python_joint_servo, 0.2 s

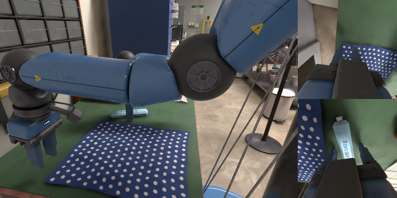R joints -1 9 88 0 -97 -11, 492 -207 778, 0 0 -100, 21 -98 0, 70. L joints -9 32 61 0 -87 -1, 646 129 831, 12 -2 -99, -16 -99 0, 32. Torso joints 691. Base. Camera 367 434 1129, 6 -91 -41, -100 -6 -1
right.servo_j([-0.020, 0.156, 1.527, 0.000, -1.686, -0.194])
right.gripper.move(0.070)
left.servo_j([-0.153, 0.567, 1.071, -0.001, -1.517, -0.011])
left.gripper.move(0.032)
torso.move(0.691)
base.move(0.000, 0.000, 0.000)

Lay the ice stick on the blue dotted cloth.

right.gripper.move(0.030)
